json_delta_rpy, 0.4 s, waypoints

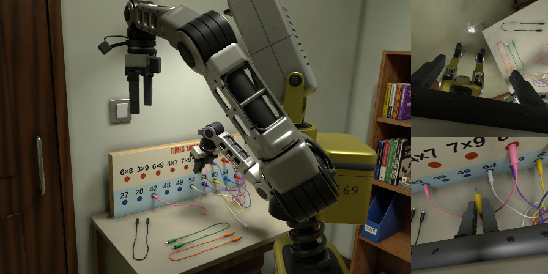R 312 -575 171, 31 -35 -89, -75 -67 0, 11. L 401 -42 523, 0 0 -100, 0 -100 0, 110. Base. Camera 176 805 668, 8 -97 -25, -100 -9 3

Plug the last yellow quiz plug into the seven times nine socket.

{"right": {"position": {"x": 22.2, "y": -27.2, "z": -6.8}, "rotation": {"roll": -0.3, "pitch": -0.3, "yaw": -0.6}, "grip": 0.00}, "left": {"position": {"x": -0.1, "y": 0.2, "z": -0.3}}, "base": {"forward": 0.0, "left": 0.1, "turn_left": 0.0}}
